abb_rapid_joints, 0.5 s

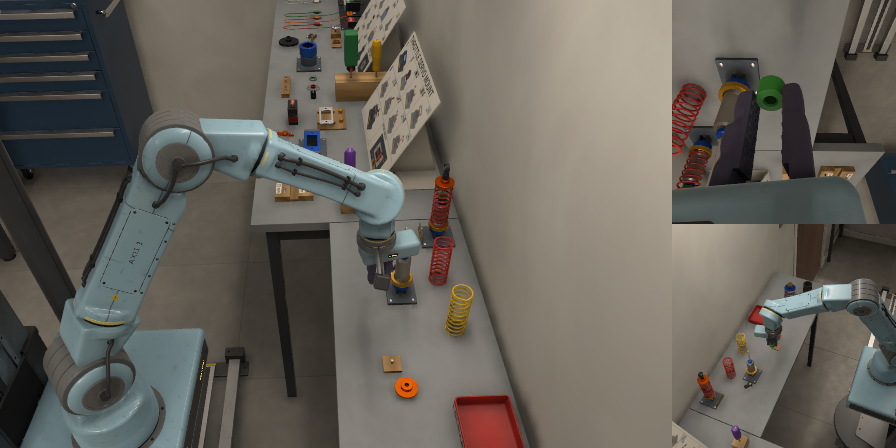R joints -38 29 -25 95 -6 69 -114, 541 178 161, 0 0 -100, -97 -24 0, 18. Torso joints 488. Camera 461 -516 918, 1 74 -67, 100 -2 -1
MoveAbsJ [-38.0,28.7,-25.1,95.4,-5.5,69.0,-114.4], vmax, fine, tool0;
g_MoveTo 18.3;
Set_torso [488.0];

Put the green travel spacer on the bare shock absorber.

MoveAbsJ [-41.0,36.3,-28.0,69.2,-11.8,93.2,-107.2], vmax, fine, tool0;
g_MoveTo 0.0;
